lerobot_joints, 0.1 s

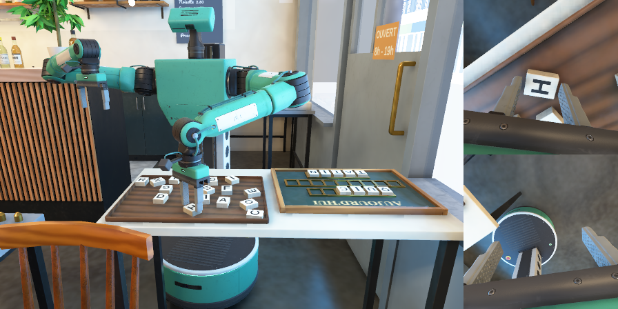R joints 109 70 -84 133 -69 102 -104, 387 -300 254, 0 0 -100, -18 -98 0, 110. L joints 93 34 -106 82 94 -76 17, 676 211 33, 1 1 -100, -50 -86 -1, 51. Torso joints 564. Base. Camera 1423 530 429, -92 -25 -30, -26 97 -1
{"right_j1.pos": 109.1, "right_j2.pos": 70.1, "right_j3.pos": -84.4, "right_j4.pos": 132.8, "right_j5.pos": -68.9, "right_j6.pos": 102.3, "right_j7.pos": -104.0, "right_grip.pos": 100, "left_j1.pos": 92.5, "left_j2.pos": 34.1, "left_j3.pos": -106.2, "left_j4.pos": 81.9, "left_j5.pos": 93.7, "left_j6.pos": -75.5, "left_j7.pos": 16.9, "left_grip.pos": 46, "t1.pos": 564.2, "forward.pos": 0.0, "left.pos": 0.0, "turn_left.pos": 0.0}

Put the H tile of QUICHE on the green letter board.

{"right_j1.pos": 109.1, "right_j2.pos": 70.1, "right_j3.pos": -84.4, "right_j4.pos": 132.8, "right_j5.pos": -68.9, "right_j6.pos": 102.3, "right_j7.pos": -104.0, "right_grip.pos": 100, "left_j1.pos": 92.0, "left_j2.pos": 34.0, "left_j3.pos": -106.3, "left_j4.pos": 81.7, "left_j5.pos": 93.4, "left_j6.pos": -75.1, "left_j7.pos": 16.9, "left_grip.pos": 46, "t1.pos": 564.2, "forward.pos": 0.0, "left.pos": 0.1, "turn_left.pos": 0.0}
